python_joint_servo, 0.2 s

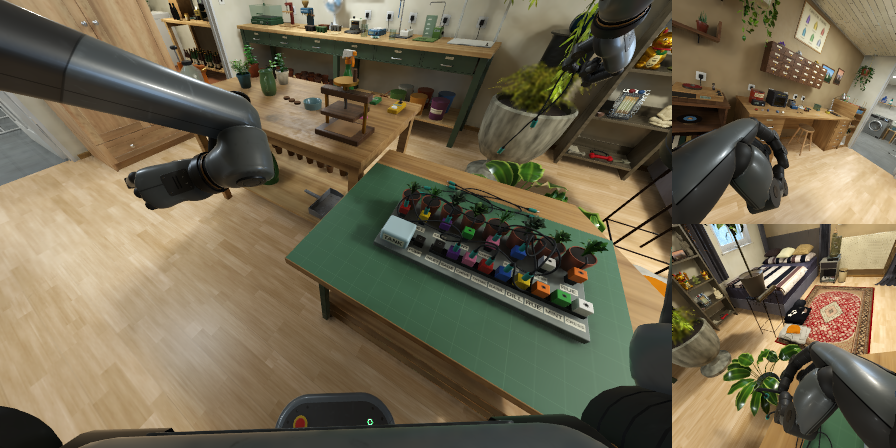R joints 107 61 -110 18 -85 72 -72, 736 -578 379, 70 -2 -71, -34 -89 -31, 0, tips 18 37 108, 24 51 109, 6 45 63, -14 43 57. L joints 136 58 -135 111 -96 109 21, 485 325 264, 57 61 -55, 66 -74 -13, 0, tips 14 -43 105, 24 -50 106, 6 -44 68, -13 -42 60. Torso joints 515. Base. Head -1 47. Camera 130 -2 529, 68 -2 -74, -3 -100 0
right.servo_j([1.869, 1.065, -1.915, 0.314, -1.492, 1.258, -1.263])
right.gripper.move(0.000)
right.move_thumb(0.018, 0.037, 0.108)
right.move_index(0.024, 0.051, 0.109)
right.move_middle(0.006, 0.045, 0.063)
right.move_ring(-0.014, 0.043, 0.057)
left.servo_j([2.379, 1.020, -2.356, 1.942, -1.671, 1.910, 0.361])
left.gripper.move(0.000)
left.move_thumb(0.014, -0.043, 0.105)
left.move_index(0.024, -0.050, 0.106)
left.move_middle(0.006, -0.044, 0.068)
left.move_ring(-0.013, -0.042, 0.060)
torso.move(0.515)
base.move(0.000, 0.000, 0.000)
head.move(-0.026, 0.828)

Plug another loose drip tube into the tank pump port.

right.servo_j([1.867, 1.062, -1.914, 0.311, -1.497, 1.226, -1.260])
right.move_thumb(0.020, 0.050, 0.101)
right.move_index(0.023, 0.039, 0.101)
right.move_middle(0.006, 0.045, 0.064)
right.move_ring(-0.013, 0.043, 0.057)
left.move_thumb(0.020, -0.064, 0.090)
left.move_index(0.023, -0.032, 0.091)
left.move_middle(0.006, -0.044, 0.065)
left.move_ring(-0.013, -0.043, 0.057)
